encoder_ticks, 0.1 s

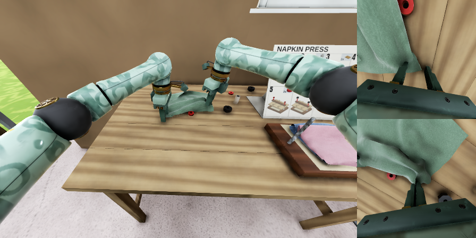R joints 120 21 -100 56 137 -101 25, 705 -167 50, 7 12 -99, 64 -76 -5, 2. L joints 107 3 -77 51 122 -122 -12, 664 37 15, -1 0 -100, -98 20 1, 43. Torso joints 141. Base. Head -3 41. Camera 248 -4 357, 75 -4 -66, -5 -100 0
3415,2292,909,2685,3601,904,2329,2,3261,2080,1171,2633,3439,657,1915,43,141,0,0,2048,2016,2518

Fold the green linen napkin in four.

3415,2292,910,2685,3601,904,2329,2,3258,2078,1171,2629,3434,661,1910,43,141,0,0,2048,2016,2518
